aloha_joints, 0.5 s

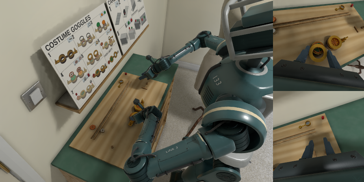R joints 58 57 -85 110 22 -59 -102, 529 -266 86, 68 -6 -73, -8 -100 0, 34. L joints 63 36 -99 116 20 -58 -111, 443 37 66, 56 -34 -76, -51 -86 0, 58. Torso joints 442. Base. Camera 196 625 911, 27 -65 -71, -92 -39 0
[1.093, 0.631, -1.723, 2.019, 0.354, -1.005, -1.941, 0.53, 1.015, 1.002, -1.492, 1.918, 0.381, -1.027, -1.781, 0.31, 0.442, 0.000, 0.000, 0.000]

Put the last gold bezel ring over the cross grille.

[1.102, 0.580, -1.717, 1.928, 0.383, -0.967, -1.963, 0.50, 1.015, 1.002, -1.492, 1.918, 0.381, -1.027, -1.781, 0.31, 0.442, 0.000, 0.000, 0.000]
